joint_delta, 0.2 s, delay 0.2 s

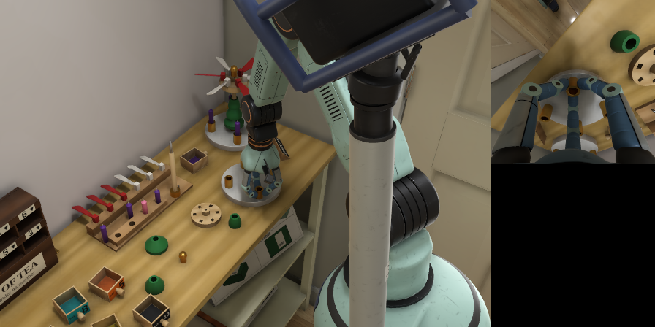R joints 25 31 123 10 20 -49, 344 -171 822, -1 0 -100, 96 27 -1, 15, tips 0 -16 146, 14 8 146, -13 8 146. Torso joints 271. Base. Camera -197 725 1815, 41 -63 -65, -83 -55 1

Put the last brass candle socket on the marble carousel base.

R500500500500501500505t500497500i503502500m497502500 B500500500
